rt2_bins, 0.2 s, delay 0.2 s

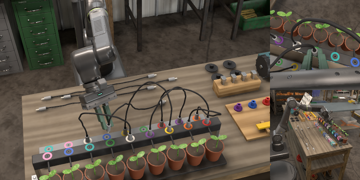R 719 -74 175, 58 14 -80, 34 -94 8, 13. Base. Camera 1504 -178 1056, -71 18 -68, 26 97 -1

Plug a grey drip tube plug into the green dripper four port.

0 128 128 123 131 126 126 254 128 128 128
